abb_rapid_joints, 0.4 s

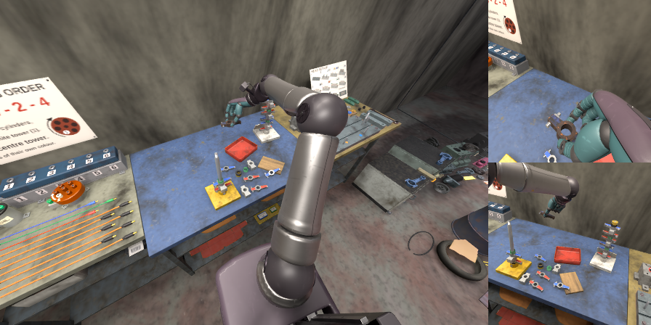R joints 34 43 27 65 29 62 -38, 658 -32 1172, -18 47 -86, 93 37 0, 13, tips 15 28 124, 15 65 125, 6 45 63, -10 42 56, -22 42 51. Torso joints 754. Base. Head -19 48. Camera 17 127 1638, 63 -22 -75, -33 -94 0
MoveAbsJ [33.8,42.6,27.4,65.0,28.7,61.6,-37.6], vmax, fine, tool0;
g_MoveTo 12.7;
Set_thumb [15.3,27.6,123.7];
Set_index [14.9,65.4,125.0];
Set_middle [6.5,45.2,62.5];
Set_ring [-10.1,42.3,55.9];
Set_little [-22.0,41.7,50.5];
Set_torso [753.9];
Set_base [0.0,0.0,0.0];
Set_head [-19.5,48.3];

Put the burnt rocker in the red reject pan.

MoveAbsJ [31.7,56.5,24.8,55.9,27.7,55.5,-39.2], vmax, fine, tool0;
g_MoveTo 0.0;
Set_thumb [17.3,49.5,116.7];
Set_index [18.5,44.7,117.2];
Set_ring [-10.6,41.8,56.6];
Set_little [-21.6,41.7,50.4];
Set_head [-19.4,48.3];
